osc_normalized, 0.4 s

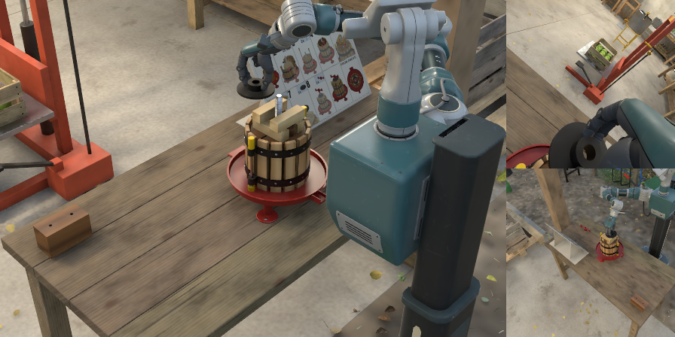R 540 -135 344, 1 1 -100, 99 11 1, 33, tips 15 23 124, 24 70 125, 6 71 125, -10 42 56, -22 42 51. Base. Camera -572 988 1258, 57 -57 -59, -71 -71 0

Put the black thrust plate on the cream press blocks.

[-0.153, -0.275, -0.032, 0.008, 0.006, 0.105, 0.62, 0.000, 0.000, 0.000, 0.000, 0.000, 0.000, 0.000, 0.000, 0.000, 0.000, 0.000, 0.000, 0.000, 0.000, 0.000, 0.000, 0.000, 0.000]
